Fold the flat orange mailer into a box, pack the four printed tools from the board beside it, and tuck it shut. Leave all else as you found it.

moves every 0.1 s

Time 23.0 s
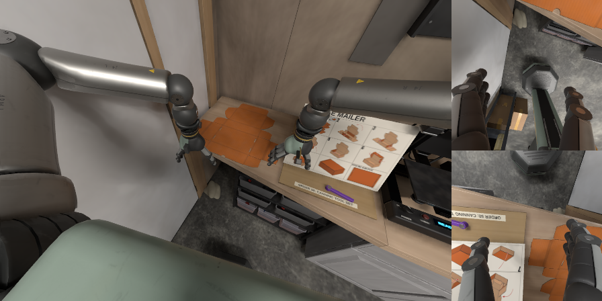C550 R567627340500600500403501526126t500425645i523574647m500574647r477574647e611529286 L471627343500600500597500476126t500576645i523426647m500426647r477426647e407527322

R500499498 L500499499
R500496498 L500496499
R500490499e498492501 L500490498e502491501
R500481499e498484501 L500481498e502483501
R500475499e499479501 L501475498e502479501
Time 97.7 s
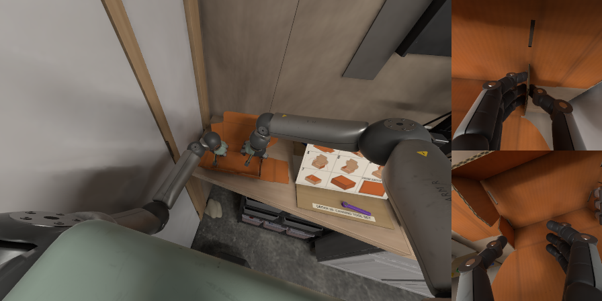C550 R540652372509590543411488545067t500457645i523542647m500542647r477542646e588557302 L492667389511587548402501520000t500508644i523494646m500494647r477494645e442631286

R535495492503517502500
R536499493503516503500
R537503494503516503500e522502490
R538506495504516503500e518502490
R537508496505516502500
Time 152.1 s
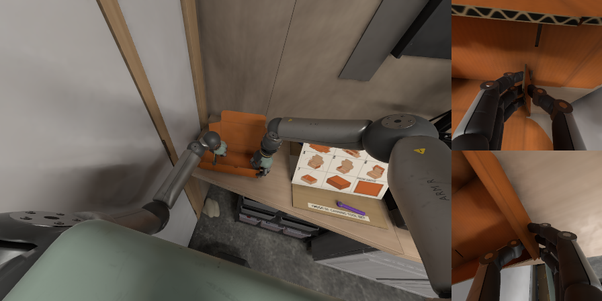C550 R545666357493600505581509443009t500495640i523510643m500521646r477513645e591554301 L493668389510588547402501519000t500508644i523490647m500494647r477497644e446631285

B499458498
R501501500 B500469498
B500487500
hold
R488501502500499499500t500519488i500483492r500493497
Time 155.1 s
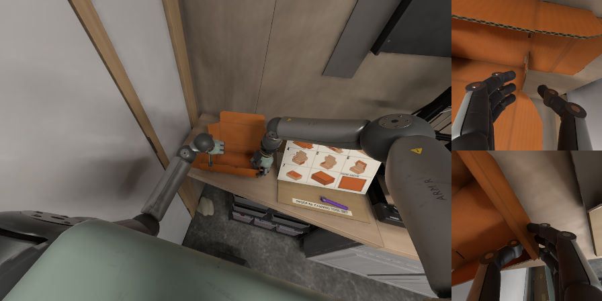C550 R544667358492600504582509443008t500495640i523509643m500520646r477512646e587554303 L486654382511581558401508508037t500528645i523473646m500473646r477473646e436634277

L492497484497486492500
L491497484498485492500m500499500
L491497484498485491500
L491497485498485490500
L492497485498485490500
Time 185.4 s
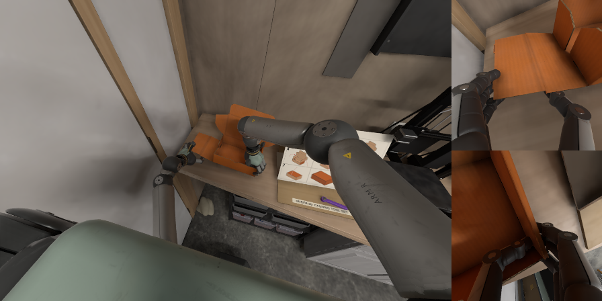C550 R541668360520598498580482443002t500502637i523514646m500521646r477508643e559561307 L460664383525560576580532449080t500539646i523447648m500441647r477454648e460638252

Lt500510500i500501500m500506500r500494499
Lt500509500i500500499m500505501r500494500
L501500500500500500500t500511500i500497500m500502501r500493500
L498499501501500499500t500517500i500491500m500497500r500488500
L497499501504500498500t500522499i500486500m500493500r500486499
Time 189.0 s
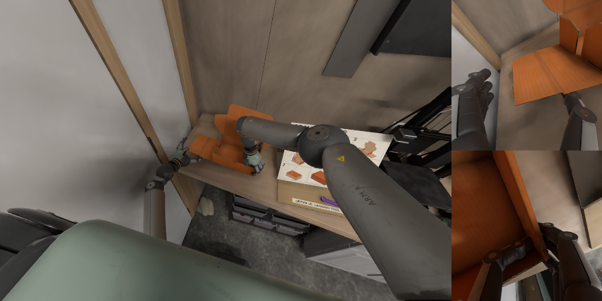C550 R539669361521598498580482443001t500503636i523516647m500522646r477508643e557564307 L454663389533534588574549454119t500569645i523432647m500432647r477433647e451639253

hold
R496515497 L501501501500500501500
R496515497
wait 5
L501500501
hold
hold
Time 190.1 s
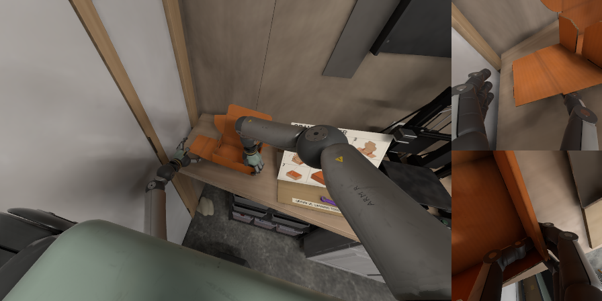C550 R539669361521598498580482443001t500504636i523516647m500522647r477508643e556564306 L454664389532534588573550454119t500569645i523432647m500432647r477433647e452639253

L503496501503502506500
L506494502505505512500
L507493501506505514500
L507493500506504513500
L508494500505504513500t500500499
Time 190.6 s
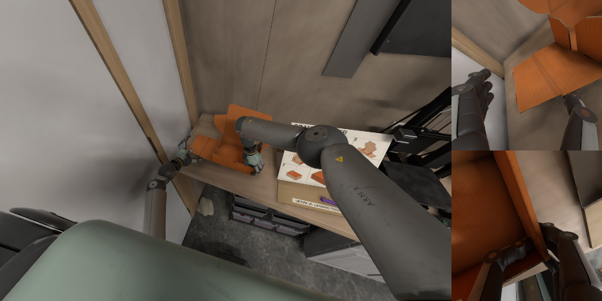C550 R539669361521598498580482443001t500504636i523516647m500522647r477508643e556564306 L456661390532533589559567454119t500569645i523432647m500432647r477433647e450639251

L509494500505504514500
L509495499506504514500
L508495499506504514500e502500495
L509495499506504514500
L511495498506505515500
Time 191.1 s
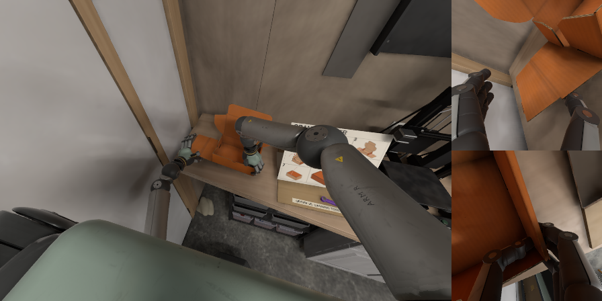C550 R538669361521598498580482443001t500504636i523516647m500522647r477508643e556564306 L461658389531532590534584459119t500569644i523432647m500432647r477433647e449639249

L511496498506506516500t500500501
L510496498506506517500
L511497498506506516500
L511498498506505516500
L511499497506505516500
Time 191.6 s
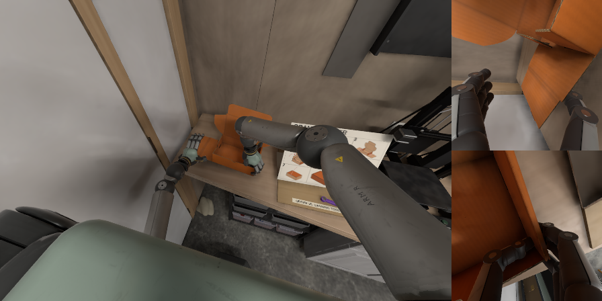C550 R539669361521598498580482443001t500504636i523516647m500522647r477508643e556564306 L466656388531531590502594467120t500570645i523432647m500432647r477433647e446639246

L512499497506506516500
L511500497506506516500
L511501496506505516500t500498501
L510502496505505515500
L510502497505505514500
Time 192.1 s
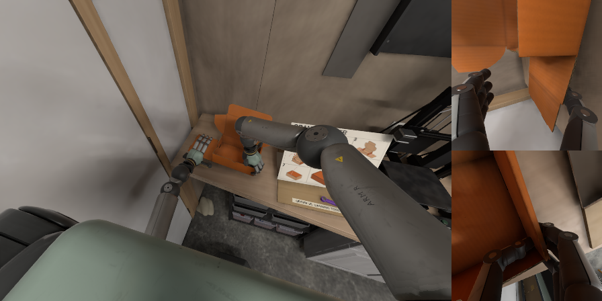C550 R538669361521598498580482443001t500504636i523516647m500522647r477507643e556564306 L472656386531531590470593479119t500569645i523432647m500432647r477433647e442639244

L509502497505505514500
L509502497505505514500
L509503497505505514500
L508504497505504514500
L508505497505504514500
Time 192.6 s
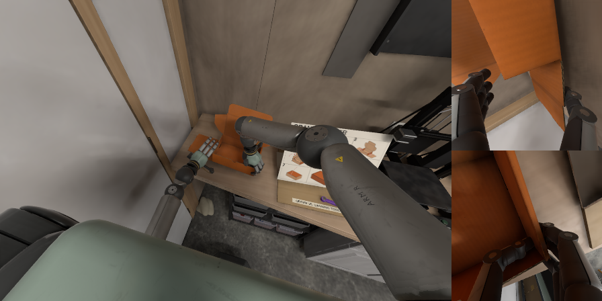C550 R538669361521598498580482443001t500504636i523516647m500522647r477507643e556564306 L476658384531531590447584490119t500569645i523432647m500432647r477433647e439639244

L508505496504505514500
L508505496504505514500
L507505497505505514500t500499500
L508506496505505514500
L507506496505505514500e498500499
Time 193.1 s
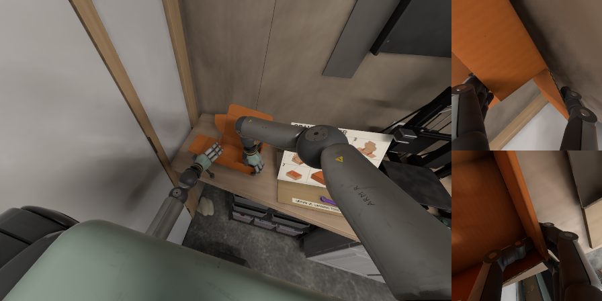C550 R538669361521598498580482443001t500504636i523516647m500522647r477507643e556564306 L481661381531531590424565504119t500569645i523432647m500432647r477433647e436638243

L507506496505505514500
L507506496505504513500
L505504498503503509500
Lt500498500i500502500
Li500503501
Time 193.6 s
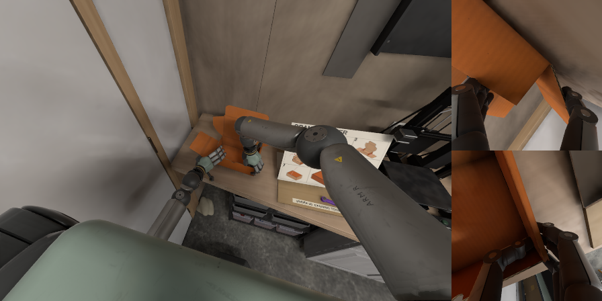C550 R538669361521598498580482443001t500503636i523516647m500522647r477507643e556564306 L483663380531531590415551512119t500569645i523431646m500432647r477433647e435638243

L502502499
L503501499501501503500
L505500498502502506500i500503501
L508498496503503509500
L509498496503503510500
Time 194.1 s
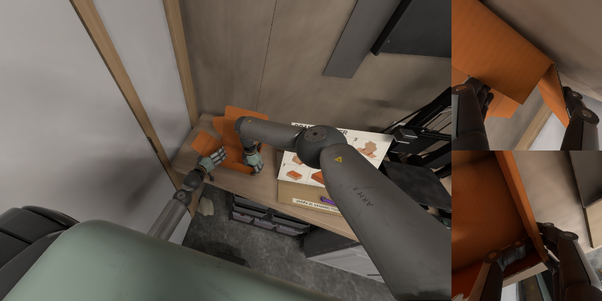C550 R538669361521598498580482443001t500503636i523516647m500522647r477507643e556564306 L485662379531531590412545515119t500569644i523432647m500432647r477433647e435638243

L509498496503503510500
L510498496503503508500i500503500
L510498495503503507500t500498501
L511498495502503507500
L512499495
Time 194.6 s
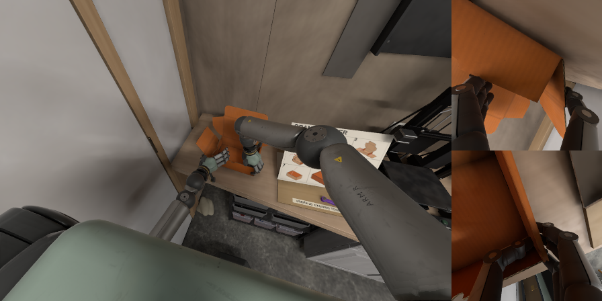C550 R538669361521598498580482443001t500503636i523516647m500522647r477507643e556564306 L489660377531531590408534520120t500570644i523435647m500432647r477433647e435638243

L513499495i500499500
L514499496t500498502i500498500
L513499496500500499500i500498500
L513499496500499498500t500497502i500498500
L513500497
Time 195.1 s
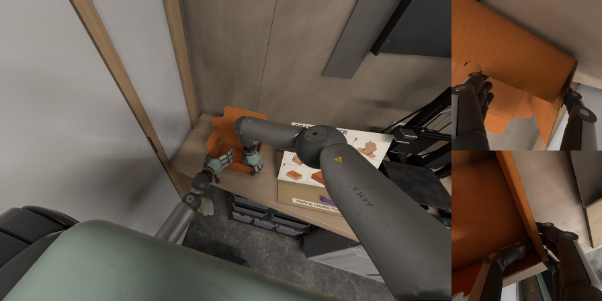C550 R538669361521598498580482443002t500503636i523516647m500522647r477507643e556564306 L494659375531531590408534520120t500570645i523433647m500432647r477433647e438638242

L512501497499500498500t500496501
L508501498
L505501499500500499500t500496501
hold
Lt500495501
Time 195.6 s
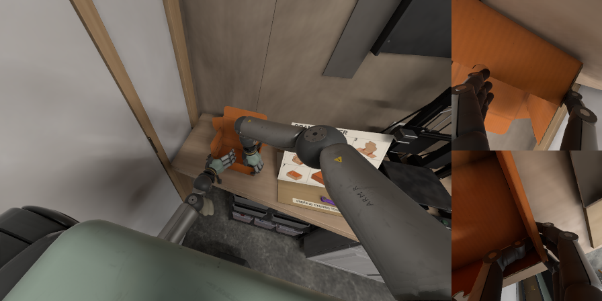C550 R538669361521598498580482443002t500503636i523516647m500522646r477507643e556564306 L496659375531531590408535519120t500570645i523432647m500432647r477433647e440638241

L502500500499500498500
L496497503497498492500
L489494507495495486500
L483494510494494483500
L481496511494494483500t500501500
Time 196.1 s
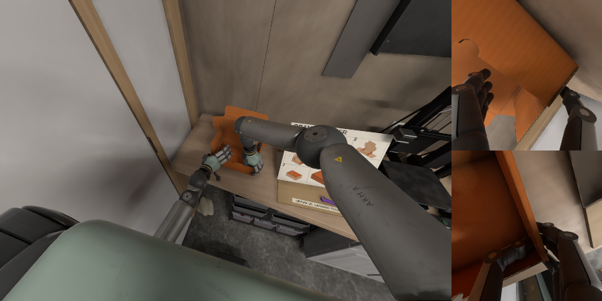C550 R538669361521598498580482443001t500503636i523516647m500522647r477507643e555564306 L490657378531531590417554510116t500566646i523432647m500432647r477433647e439638242

L480498510494494483500t500503499
L481500509494494483500
L482501509494495484500
L482501510494494484500
L480498511494493485500e505500505
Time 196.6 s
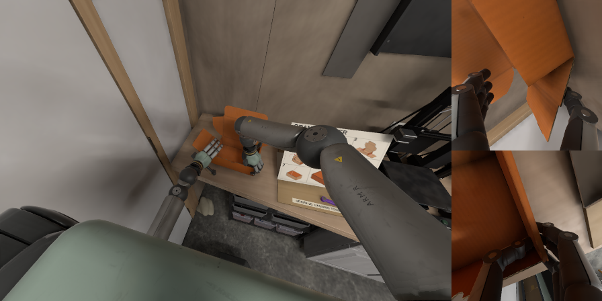C550 R538669361521598498580482443001t500503636i523516647m500522646r477507643e556564306 L479657383531531590437578494119t500569645i523432647m500432647r477433647e439639243

L478495512493493485500t500498500i500502500m500501500r500501500e505501506
L478492513492492485500t500499500i500501500m500499500r500501500
L480491513492491486500t500492502i500504501m500503501r500503501
L481491513493490486500t500499500i500501500m500501500r500501500
L481493513493490487500t500497500i500504500m500504500r500504500
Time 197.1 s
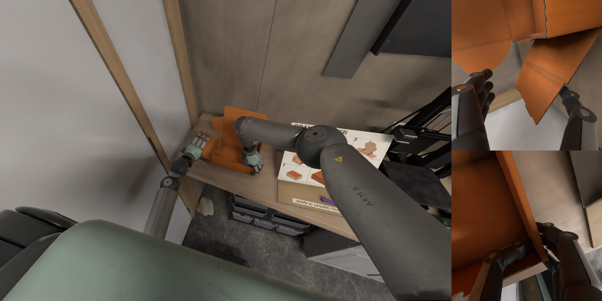C550 R538669361521598498580482443001t500503636i523516647m500522646r477507643e556564306 L467653390525536590464590474113t500565646i523435647m500434647r477435647e442639248

L485494512493492489500t500498499i500504499m500503499
L488495510494492490500m500503499r500503499
L490496509494492491500t500498500i500504500m500504500r500504500
L490496509494492491500t500498500i500505500m500505500r500504500
L490496509495492492500t500497500i500505500m500505500r500505500
